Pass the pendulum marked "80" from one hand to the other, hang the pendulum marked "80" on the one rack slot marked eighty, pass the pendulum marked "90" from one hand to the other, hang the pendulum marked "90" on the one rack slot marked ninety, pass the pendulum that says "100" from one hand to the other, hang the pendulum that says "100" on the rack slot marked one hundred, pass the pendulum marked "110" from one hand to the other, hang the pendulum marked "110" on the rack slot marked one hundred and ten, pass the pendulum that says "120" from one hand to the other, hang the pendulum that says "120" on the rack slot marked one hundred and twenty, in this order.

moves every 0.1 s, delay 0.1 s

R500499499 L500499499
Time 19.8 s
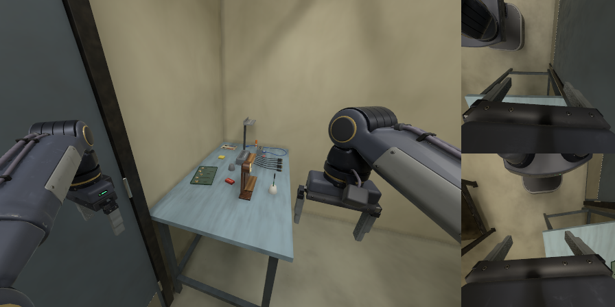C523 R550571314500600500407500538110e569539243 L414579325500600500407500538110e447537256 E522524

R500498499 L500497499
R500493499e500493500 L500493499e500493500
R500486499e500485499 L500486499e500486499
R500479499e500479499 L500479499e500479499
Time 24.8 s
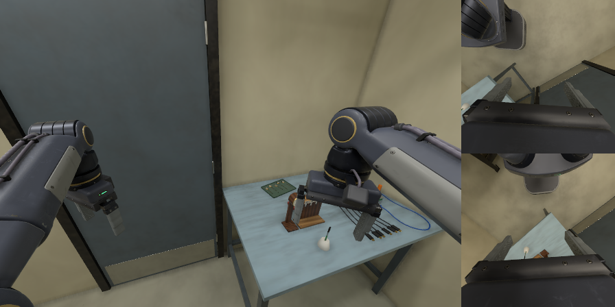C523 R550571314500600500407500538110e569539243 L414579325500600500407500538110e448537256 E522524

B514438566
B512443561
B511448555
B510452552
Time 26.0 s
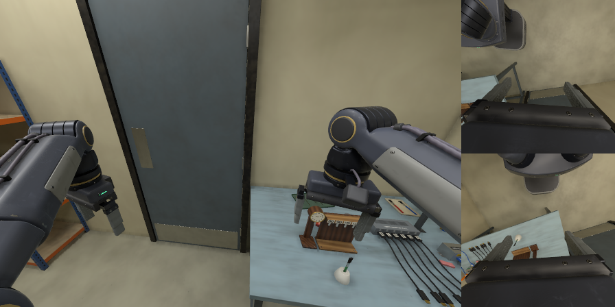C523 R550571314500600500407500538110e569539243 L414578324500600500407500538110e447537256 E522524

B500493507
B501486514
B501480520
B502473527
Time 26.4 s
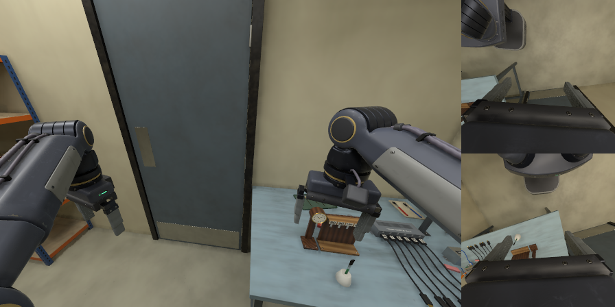C523 R550571314500600500408500538110e570539243 L414579324500600500408500538110e448537255 E522524

B502467534
B503461540
B504455546
B505450551
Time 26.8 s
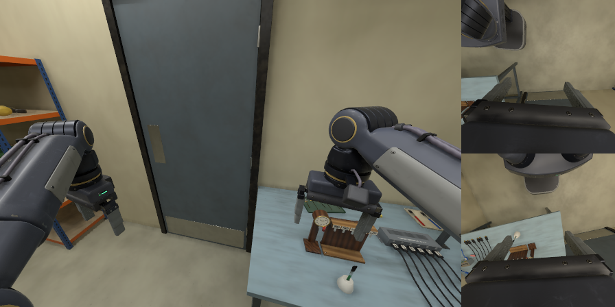C523 R550571314500600500408500538110e570539243 L414579324500600500407500538110e448537255 E522524

B506446556
B506441561
B507437565
B507433568
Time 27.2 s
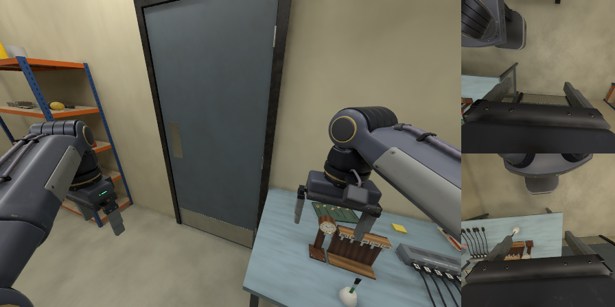C523 R550571314500600500408500538110e569539243 L414579324500600500407500538110e448537256 E522524

B508431571
B508428574
B509426576
B509423580
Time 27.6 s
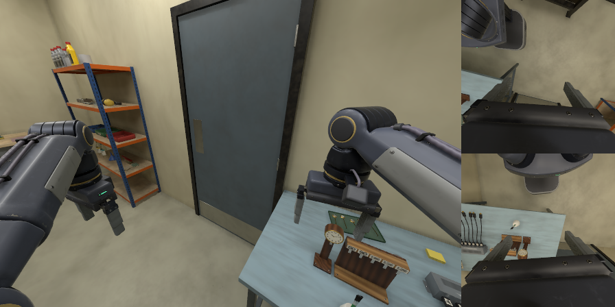C523 R550571314500600500408500538110e569539243 L414578325500600500407500538110e447537256 E522524

B509423579
B509422580
B509423579
B510422580
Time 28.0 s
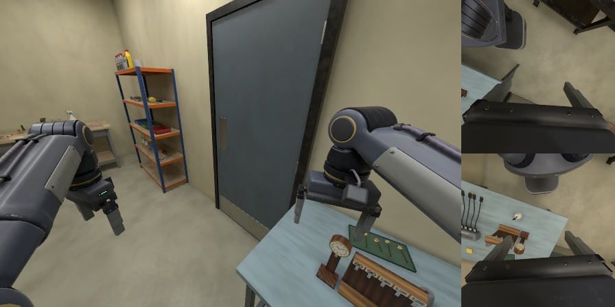C523 R550571314500600500408500538110e569539243 L414578325500600500407500538110e447537256 E522524

B509424578
B509426577
B508429573
B508431571
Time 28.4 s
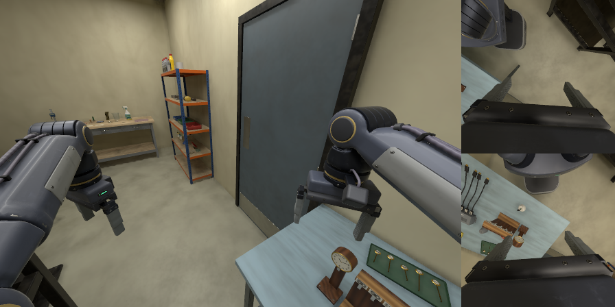C523 R550571314500600500408500538110e568539244 L414578325500600500407500538110e447537256 E522524

B507435567
B507438564
B506443558
B505448553
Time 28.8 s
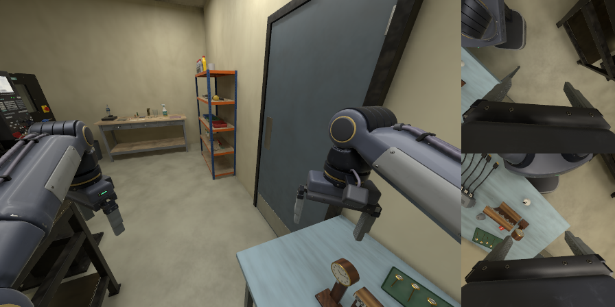C523 R550571314500600500407500538110e569539243 L414578325500600500407500538110e447537256 E522524

B504452550
B504457544
B503463537
B502470530
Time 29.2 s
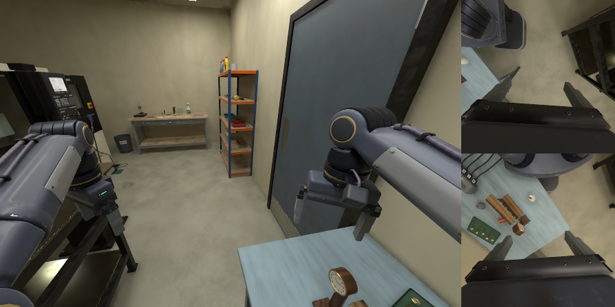C523 R550571314500600500407500538110e569539243 L414578325500600500407500538110e447537256 E522524

B502477525
B501483519
B501489512
hold
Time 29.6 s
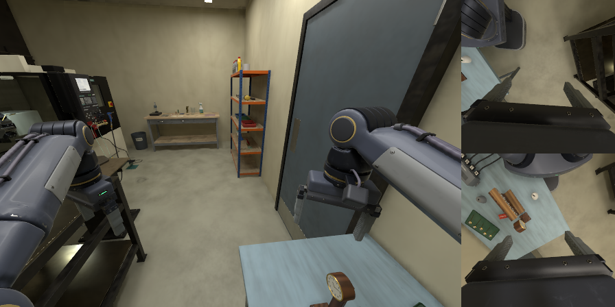C523 R550571314500600500407500538110e569539243 L414578324500600500407500538110e447537256 E522524

hold
hold
hold
hold
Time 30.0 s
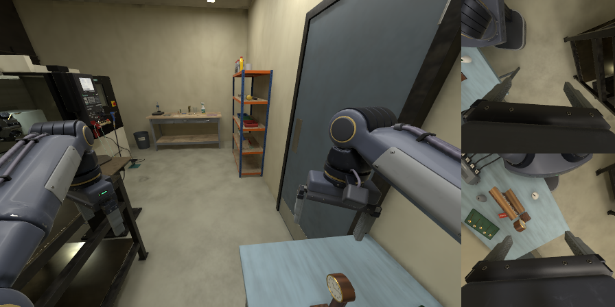C523 R550571314500600500407500538110e569539243 L414579324500600500407500538110e447537256 E522524

hold
E493503
E474510
E444522
E410535
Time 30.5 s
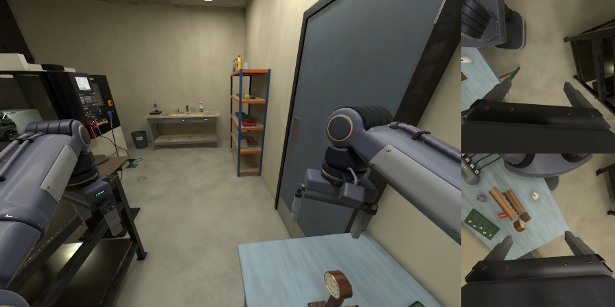C524 R547571315500600500407500536110e569538245 L412578322500600500407500536110e446537255 E520525

E380547
E356556
E344560
E341561
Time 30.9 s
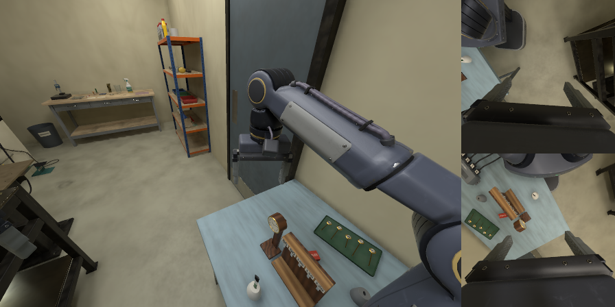C533 R507567331500600500400500494110e555535275 L381575281500600500400500494110e440533234 E496534

E352557
E372550
E401539
E437525
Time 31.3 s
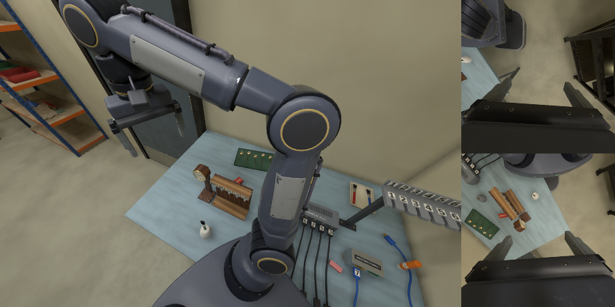C549 R441562320500600500427500432110e513530307 L374570201500600500427500432110e450529202 E457549

hold
hold
hold
hold
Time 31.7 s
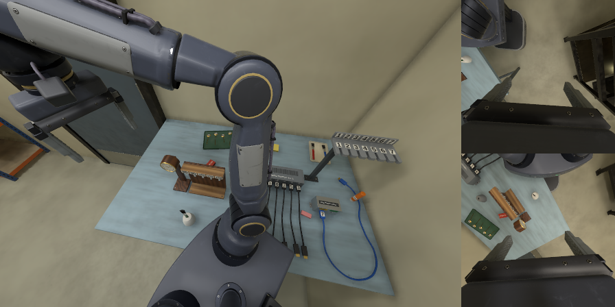C552 R428561311500600500438500421110e501529310 L381569184500600500438500421110e456528196 E448553

hold
hold
R503510510500503500500 L498506508500504501460
R505521521501506500500 L494514517500509502460
R508531532501510501500 L491520526499513502460
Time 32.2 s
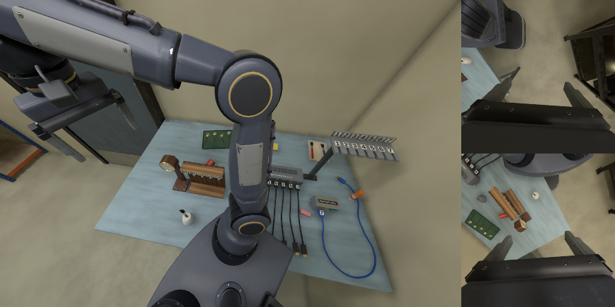C552 R428564313500600500436500423110e502529311 L380571185499600500436500424110e456528196 E447553

R509535537502511501500 L489523532499515503500
R511537540502512501500 L489523536499516503460
R512537540502512501500 L490523538499517503460
R514537540502512501500 L492522540499517503460
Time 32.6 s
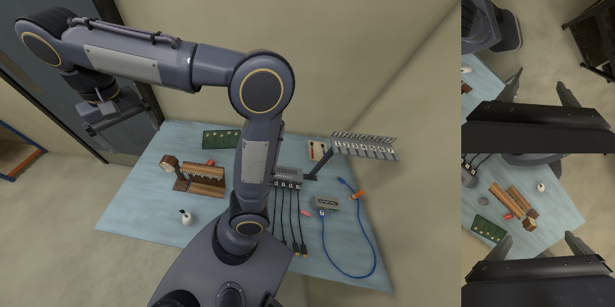C552 R432579328500600502425501434110e508530313 L375580198496600499421496439071e456528194 E447553

R515536540502512501500 L493520540500517503460
R516536541502512500500 L493518541500517503466
R517535541502512500500 L494518542500518503500
R517534541502512501500 L495517542499517504500
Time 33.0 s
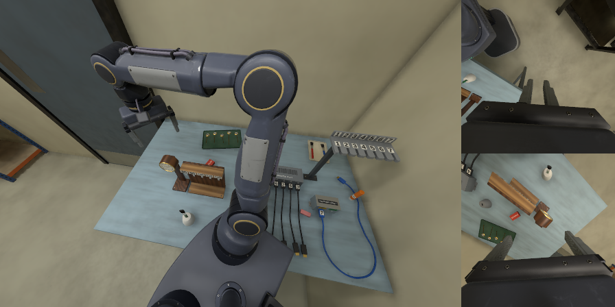C552 R438594345500600505415502448110e511530314 L372589215492600499409492460016e452528190 E447553

R519533541502513501500 L495515543499517504500
R521533541502513501500 L496514544499517503500
R522533541502512501500 L497514545500518503500
R522532541502512501500 L498513544500518503500
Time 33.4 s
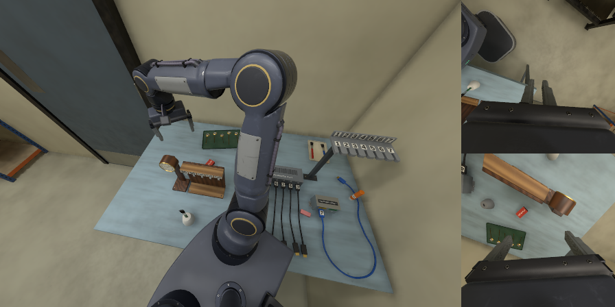C552 R445608362500600507407502464110e510531317 L370595233487599500402487484016e442529187 E447553

R523532541502512501500 L498511544500517503500
R523531540502512500500 L499510544499517503500
R524531540503512500500 L500510545499517503500
R524531541503513501500 L500509546500517503500
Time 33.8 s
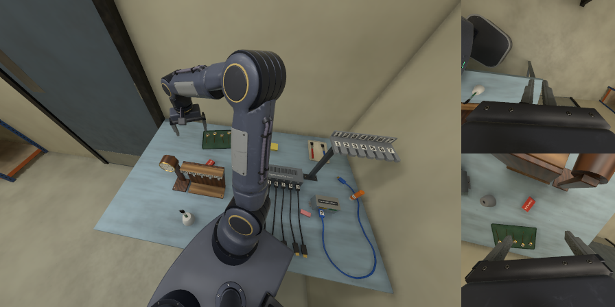C552 R455622379501600509402503480110e506533321 L369600252484599502402483509016e426532186 E447553

R525530540502512501500 L501508546500517503500e454515513
R526531541502512501500 L502508546500518504500e455517518
R526531539502512501500 L502507545500517504500e460517523
R527531539502513501500 L503506546499517503500e465516529
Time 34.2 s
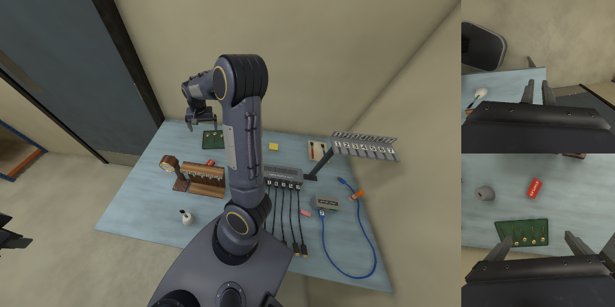C552 R465635395501599512400502498110e501537329 L370604271480598506408479532016e408538192 E447553

R526531539502512500500 L503505546499517503500e469516533
R526533538503512500500 L504504546499518503500
R526534536503512501500 L504503545500517503500
R524534534502512501500 L505503543500516503500
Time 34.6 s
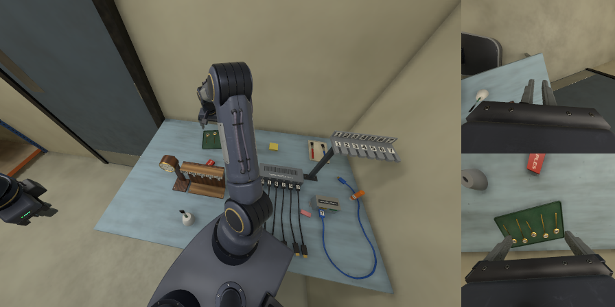C552 R475649411503599514401501516110e496545340 L371606290478597509419477554016e395544204 E447553

R521534531502511501500 L505502538500515503500
R515530524502509500500 L504501531500512502500
R509520514502506500500 L503500520500508502500
R504509505501503500500 L502500509500504501500
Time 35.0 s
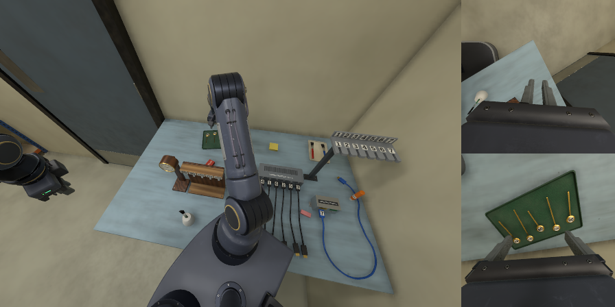C552 R483662423505599515404500529110e494557351 L373607304477597513432475569016e389549217 E447553

R502502501 L501499502
hold
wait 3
R500498498 L500499498
R500498497 L500499497
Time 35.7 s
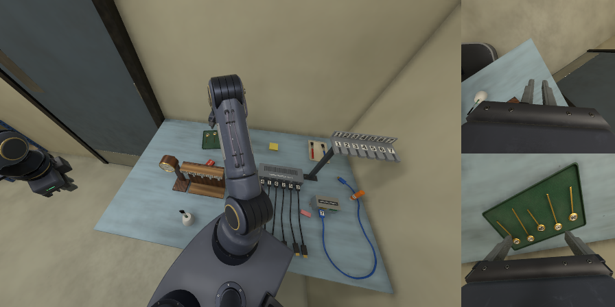C552 R484664424505599515405500531110e493559353 L373607306477596513434474570016e389550220 E447553

hold
hold
hold
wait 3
R498505504498502501460
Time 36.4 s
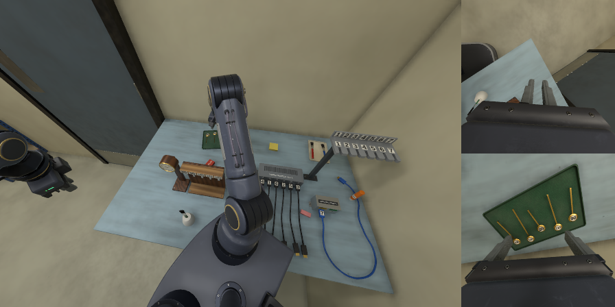C552 R484663424505599515405500531110e493558352 L373607306477596513434474570016e389550220 E447553

R497512510496504502460
R499521515494505502460
R502524516493506503500
R503522511494505503460
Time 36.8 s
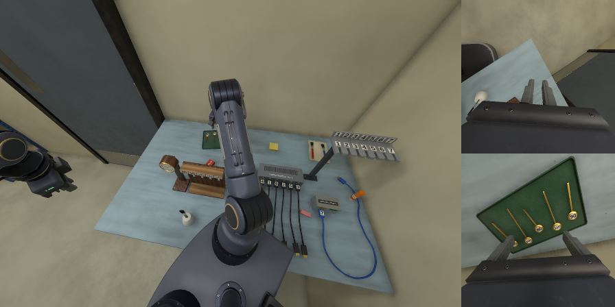C552 R483668427504599510406500535094e493565357 L373607306477596513434474570016e389550220 E447553

R503515506497503502460
R501506501499501501465
R501501499500501500500
hold
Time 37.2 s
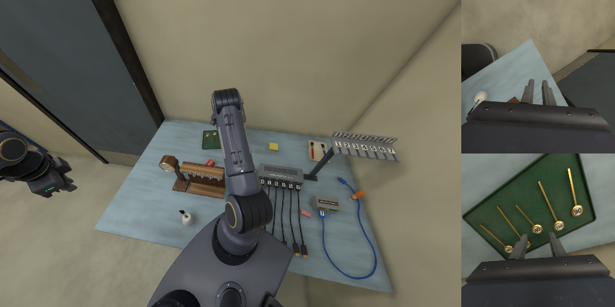C552 R484675431501600504408500540031e493575363 L373607306477596513434474570016e389550219 E447553

hold
hold
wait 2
R500504498
R500509498
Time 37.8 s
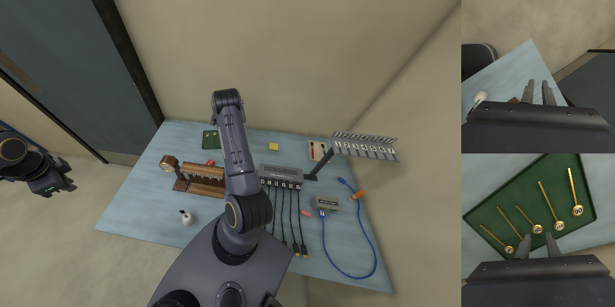C552 R484675431502600504408500540030e493575362 L373607306477596513434474570016e389550220 E447553

R500511497
R500508499
R500507499
R500506499
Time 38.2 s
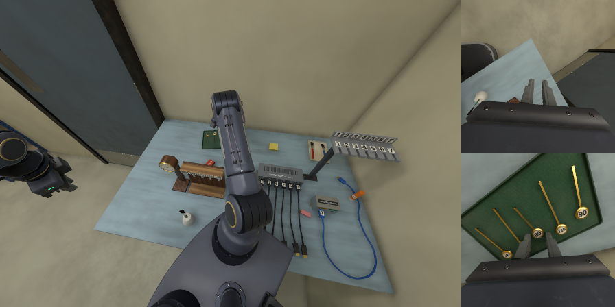C552 R484680431502600504409500540030e493577364 L373607306477596513434474570016e389550220 E447553

R500504498
hold
hold
R500500499500500500469
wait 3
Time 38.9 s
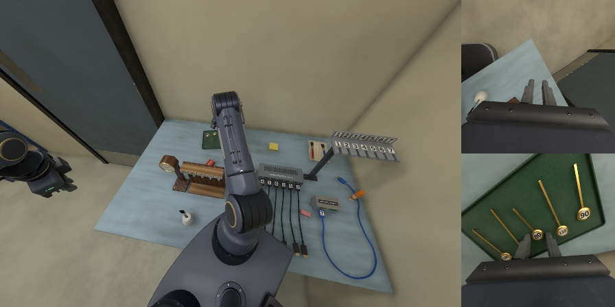C552 R484681431502600504408500540031e493578364 L373607306477596513434474570016e389550220 E447553

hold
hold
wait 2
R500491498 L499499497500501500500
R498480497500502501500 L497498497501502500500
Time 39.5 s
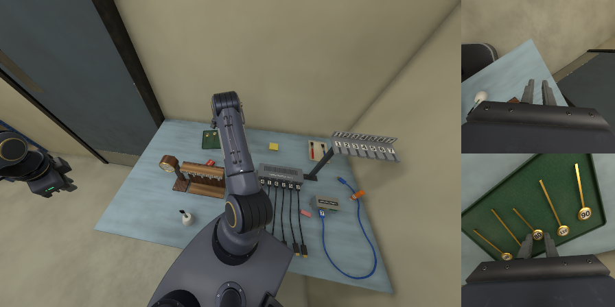C552 R484681431502600504408500540023e493578364 L373607306477596513434474570016e389550220 E447553

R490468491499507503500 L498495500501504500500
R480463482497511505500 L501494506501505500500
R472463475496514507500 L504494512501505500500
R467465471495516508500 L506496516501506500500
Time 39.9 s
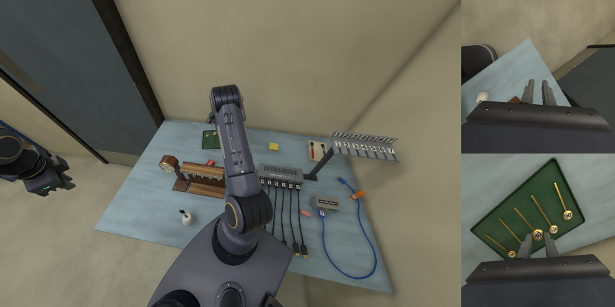C552 R478669426497600502413496550025e493570360 L373605308478596515438474574016e389550220 E447553

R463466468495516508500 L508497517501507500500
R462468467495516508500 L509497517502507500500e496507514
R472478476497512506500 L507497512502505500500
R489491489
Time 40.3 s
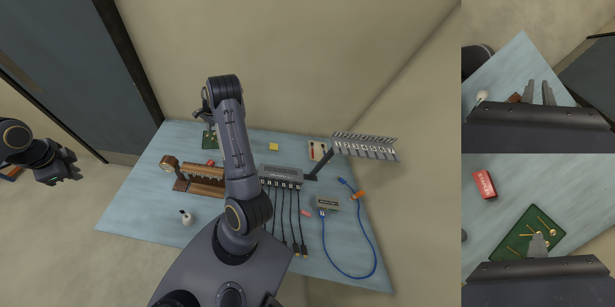C552 R463656414486599498428491569000e492558352 L376604315480596519445473579016e388552225 E447553

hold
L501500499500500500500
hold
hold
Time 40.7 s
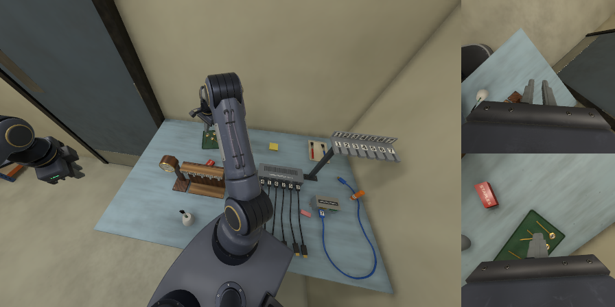C552 R462655413485599498430491570000e492556350 L376604316480596520445472579016e388553226 E447553

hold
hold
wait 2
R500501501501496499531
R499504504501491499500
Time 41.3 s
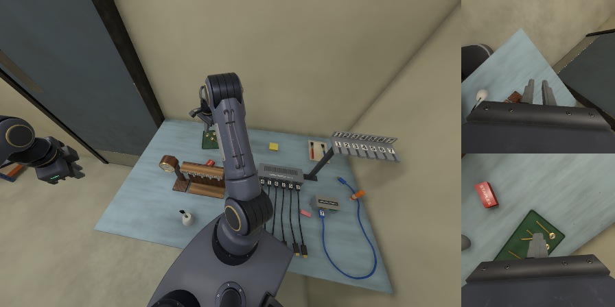C552 R462655413485599498429491570000e492556350 L376604316480596520445472579016e388553226 E447553

R499507507502486498500
R501509509502483497500
R502511508503481497500
R504511508503481497500
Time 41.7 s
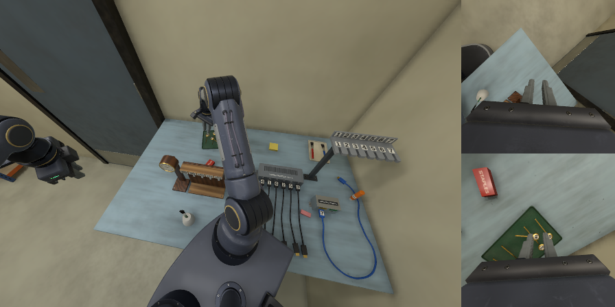C552 R462658416488599497418492556026e490560353 L376604316480596520445472579016e388553226 E447553

R505511507503481498500
R506511506502482497500
R507512506502482497500
R507512505503482497500
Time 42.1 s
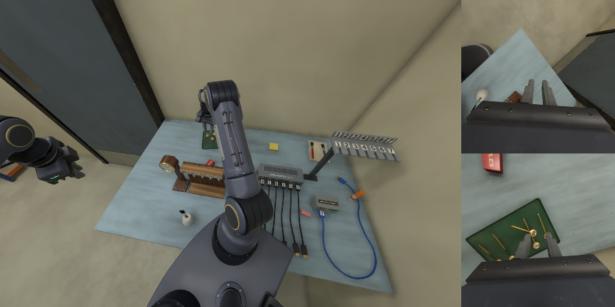C552 R464663419492600498406493533031e490565356 L376604316480596520445472579016e388553226 E447553

R507513504503481498500
R506513503503481497500
R506513503503482497500
R504512502502483497500
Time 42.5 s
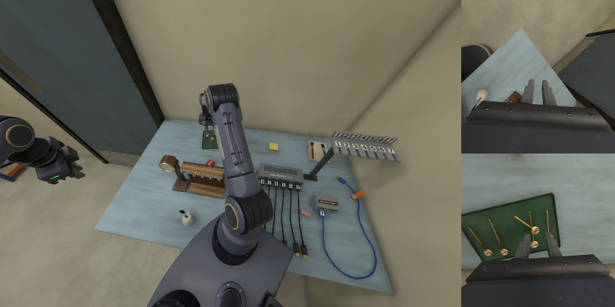C552 R467669422497600500400497503031e490569359 L376604316480596520445472579016e388553226 E447553

R503509501502487498500
R502506500502491499500
hold
R500500499500499500500
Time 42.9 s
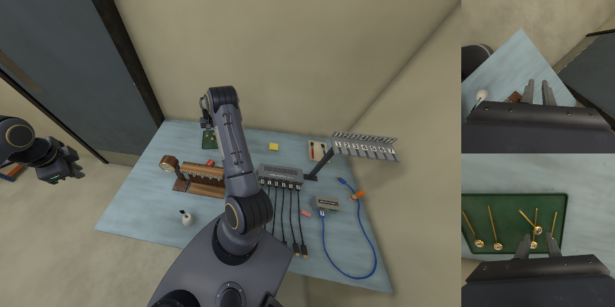C552 R468673422499600502401500487031e490570360 L376604316480596520445472579016e388553226 E447553

hold
hold
hold
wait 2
R502499497499496497483
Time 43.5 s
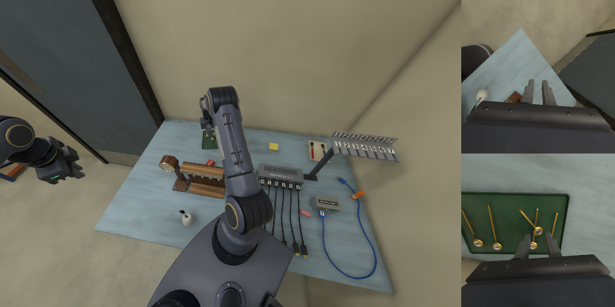C552 R468674423499600502401500486031e490571360 L376604316480596520445472579016e388553226 E447553

R503499494497492494500
R503499491494489492500
R504499490493487490500
R505499490493485489500
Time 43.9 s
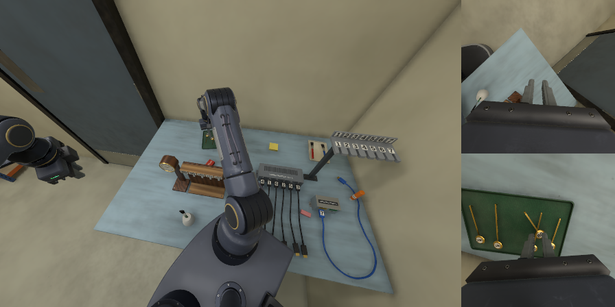C552 R469674421508600497404507475014e488572360 L376604316480596520445472579016e388553226 E447553

R505499490493485489500
R505499491493486490500
R505499492493486490500
R505499493493486489500
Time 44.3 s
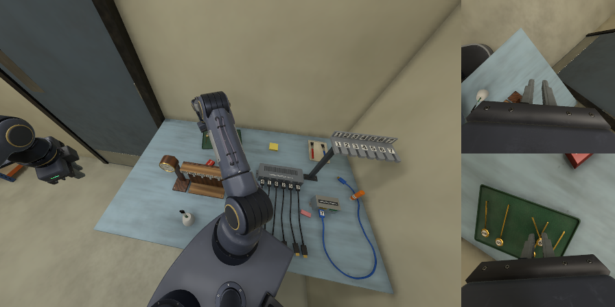C552 R471674417526596489415518451014e482577360 L376604316480596520445472579016e388553226 E447553

R504500493494487490500
R504502493496490493500
R505503494497494495500
R505506494
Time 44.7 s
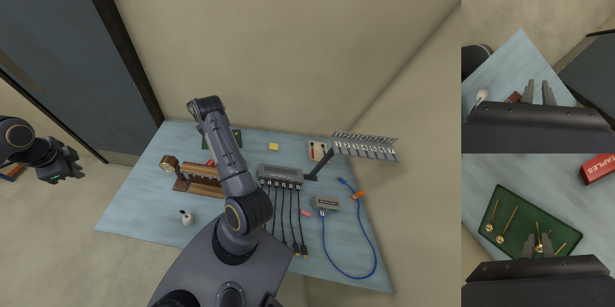C552 R473675415538592487425523438014e478580360 L376604316480596520445472579016e388553226 E447553

R505508495500499499500
R504506497
hold
R500499499
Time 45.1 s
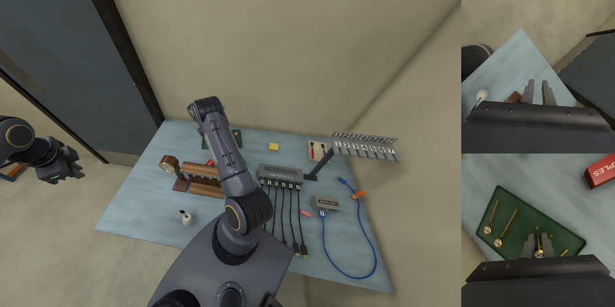C552 R474677414539591488425523438014e478581360 L376604316480596520445472579016e388553226 E447553

hold
R500498499500500500486
hold
R500499499
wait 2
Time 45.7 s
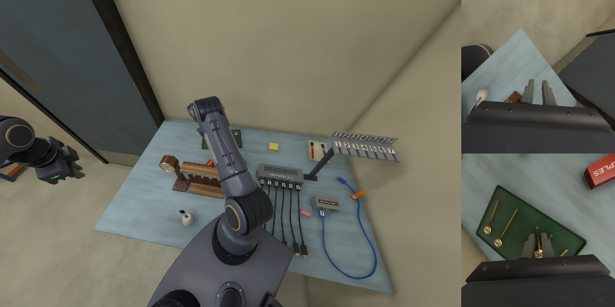C552 R474677414539591488425523438005e478581360 L376604316480596520445472579016e388553226 E447553

hold
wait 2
R502497498501504503500
R503495498503508506500
R505494498504512508500
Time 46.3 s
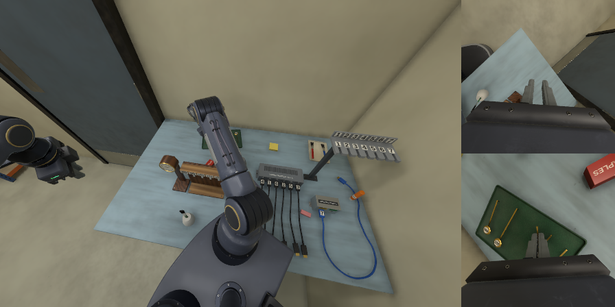C552 R474677414538592487424523439002e479580360 L376604316480596520445472579016e388553226 E447553

R506496498505514509500
R508499498505516510500
R508501498505516510500
R509501498505516510500
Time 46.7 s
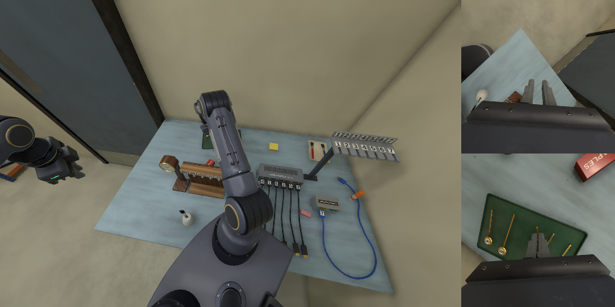C552 R476676413524596488412516456002e485574360 L376604316480596520445472579016e388553226 E447553

R509501498505515510500
R508502498505515510500
R505502499505513509500
R504503499504509506500
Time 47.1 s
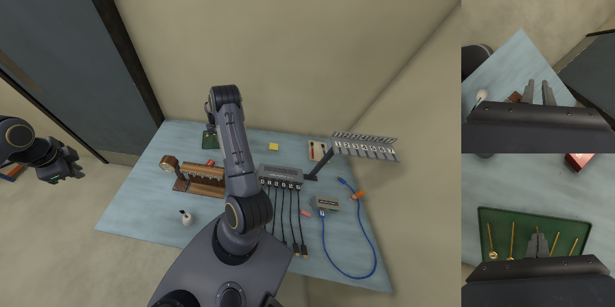C552 R480677413507599491403505477002e493569360 L376604316480596520445472579016e388553226 E447553

R504504499502505503500
R503506498
R503507498500501501529
R502505498
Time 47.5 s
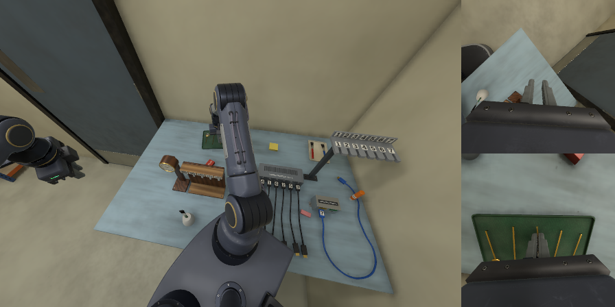C552 R481679413501600494401500486002e496568360 L376604316480596520445472579016e388553226 E447553

hold
R499499499
L500499498
hold
